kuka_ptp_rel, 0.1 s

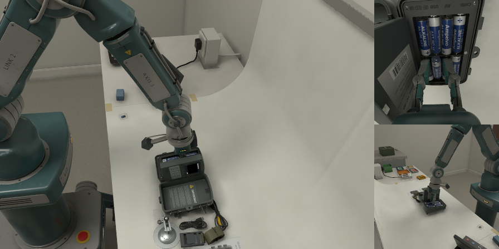R joints 6 30 120 2 21 -8, 471 -41 59, 14 0 -99, -2 100 0, 19. Base. Camera 348 -557 742, 16 69 -71, 98 -17 6

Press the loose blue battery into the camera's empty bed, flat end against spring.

PTP_REL {A1 -0.25, A2 -0.73, A3 0.60, A4 -1.47, A5 -0.52, A6 1.55}
